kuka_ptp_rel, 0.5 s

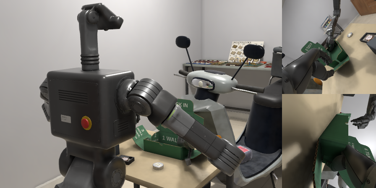R joints 31 46 -57 104 29 -20 -47, 514 -132 807, 85 -1 -53, 2 100 0, 0, tips 11 40 123, 23 52 125, 6 51 124, -10 43 56, -22 42 51. L joints 41 47 -36 91 108 -71 -76, 467 179 903, 17 -35 -92, 7 94 -34, 22, tips 15 -28 125, 24 -65 125, 6 -65 125, -10 -40 66, -21 -40 59. Torso joints 294. Base. Camera -787 -795 1407, 79 58 -22, 58 -81 -4

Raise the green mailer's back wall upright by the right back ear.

L: PTP_REL {A1 -1.21, A2 1.17, A3 1.81, A4 -2.10, A5 2.84, A6 -1.63, A7 -3.43}
L: GRIP(21.7)
